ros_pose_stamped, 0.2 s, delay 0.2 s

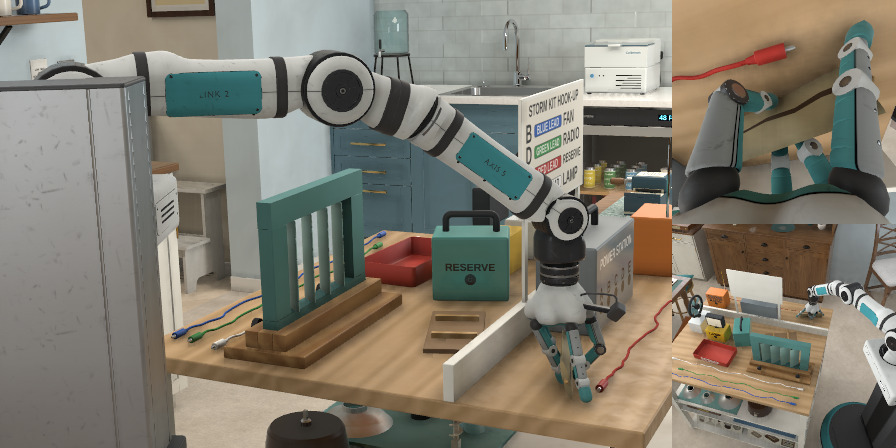R 295 -663 15, 0 -1 -100, 4 100 -1, 11, tips 0 -25 142, 95 -31 143, 5 -5 147, -4 -7 145, -101 -33 139. Base. Camera -1334 -474 620, 97 9 -21, 8 -100 -4
pose: {position: {x: 0.2951, y: -0.6635, z: 0.0148}, orientation: {x: -0.019, y: -1.000, z: 0.004, w: 0.001}}
gripper: {position: 0.0113}
thumb: {thumb_x: 0.0000, thumb_y: -0.0248, thumb_z: 0.1424}
index: {index_x: 0.0951, index_y: -0.0310, index_z: 0.1431}
middle: {middle_x: 0.0053, middle_y: -0.0055, middle_z: 0.1466}
ring: {ring_x: -0.0044, ring_y: -0.0073, ring_z: 0.1455}
little: {little_x: -0.1008, little_y: -0.0332, little_z: 0.1393}
base: {forward: 0.0000, left: 0.0000, turn_left: 0.000}

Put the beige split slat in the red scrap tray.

pose: {position: {x: 0.2950, y: -0.6634, z: 0.0386}, orientation: {x: -0.019, y: -1.000, z: 0.004, w: 0.002}}
gripper: {position: 0.0254}
thumb: {thumb_x: 0.0000, thumb_y: -0.0097, thumb_z: 0.1350}
index: {index_x: 0.0995, index_y: -0.0325, index_z: 0.1396}
middle: {middle_x: -0.0155, middle_y: -0.0195, middle_z: 0.1305}
ring: {ring_x: 0.0158, ring_y: -0.0217, ring_z: 0.1287}
little: {little_x: -0.1003, little_y: -0.0327, little_z: 0.1400}
